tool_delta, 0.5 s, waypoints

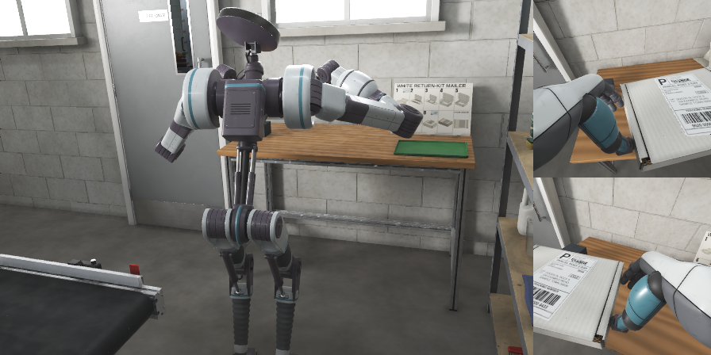R 202 464 2399, -39 91 14, 30 -2 95, 74, tips 20 11 153, 30 106 154, 6 105 154. L -88 465 2463, 41 91 -4, -12 1 -99, 74, tips 20 -11 153, 30 -106 155, 6 -106 154. Base. Camera 1519, -2 33 95, 100 5 0

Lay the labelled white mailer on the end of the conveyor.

R508499505499502502503t524498500i501501501m500500500 L508501505501502498499t522499500i502500500m500500500 B502496524
